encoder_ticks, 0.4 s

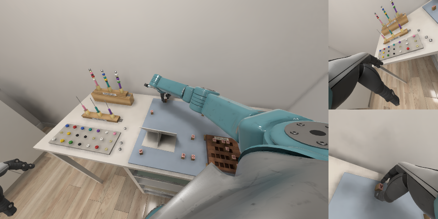R joints 67 28 -60 47 24 -83 91, 628 -413 34, 0 0 -100, 30 -95 0, 18, tips 15 24 124, 15 70 126, 6 43 74. L joints -37 122 25 135 48 -42 80, 427 256 161, 0 0 -100, -98 20 0, 96, tips 15 12 123, 21 -106 124, 4 -106 125. Torso joints 334. Base. Head -35 45. Camera 126 -47 552, 58 -41 -71, -57 -82 0
2815,2365,1368,2581,2319,1106,3083,18,15,24,124,15,70,126,6,43,74,1628,3440,2337,3578,2597,1566,2960,96,15,12,123,21,-106,124,4,-106,125,334,0,0,2048,1650,2560

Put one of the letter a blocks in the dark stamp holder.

2815,2365,1369,2581,2320,1106,3083,7,15,31,124,15,60,126,6,43,74,1628,3440,2337,3578,2597,1566,2960,96,15,12,123,21,-106,124,4,-106,125,334,0,0,2048,1651,2560
